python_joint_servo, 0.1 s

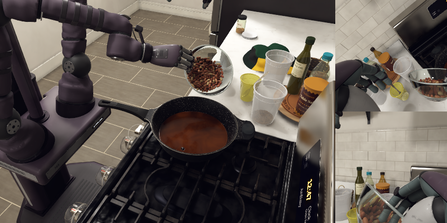R joints -90 32 -47 104 64 -10 -13, 529 242 235, 35 65 -67, 90 -4 44, 0, tips 16 35 139, 23 52 141, 5 47 140, -12 49 135, -27 60 120. L joints 5 -8 14 79 -21 74 3, 479 356 406, 0 0 -100, -100 0 0, 114, tips 15 24 137, 21 -109 141, 4 -109 140, -13 -110 136, -28 -111 118. Torso joints 475. Camera 830 -597 760, -31 70 -65, 91 41 0
right.servo_j([-1.573, 0.566, -0.827, 1.807, 1.122, -0.177, -0.227])
right.gripper.move(0.000)
right.move_thumb(0.016, 0.035, 0.139)
right.move_index(0.023, 0.052, 0.141)
right.move_middle(0.005, 0.047, 0.140)
right.move_ring(-0.012, 0.049, 0.135)
right.move_little(-0.027, 0.060, 0.120)
left.servo_j([0.088, -0.140, 0.248, 1.387, -0.361, 1.284, 0.044])
left.gripper.move(0.114)
left.move_thumb(0.015, 0.024, 0.137)
left.move_index(0.021, -0.109, 0.141)
left.move_middle(0.004, -0.109, 0.140)
left.move_ring(-0.013, -0.110, 0.136)
left.move_little(-0.028, -0.111, 0.118)
torso.move(0.475)

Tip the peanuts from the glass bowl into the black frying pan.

right.servo_j([-1.686, 0.579, -1.042, 1.818, 1.393, -0.041, -0.287])
right.move_thumb(0.016, 0.062, 0.128)
right.move_index(0.020, 0.034, 0.132)
right.move_middle(0.004, 0.041, 0.137)
right.move_ring(-0.012, 0.047, 0.135)
left.servo_j([0.088, -0.141, 0.247, 1.389, -0.360, 1.283, 0.043])
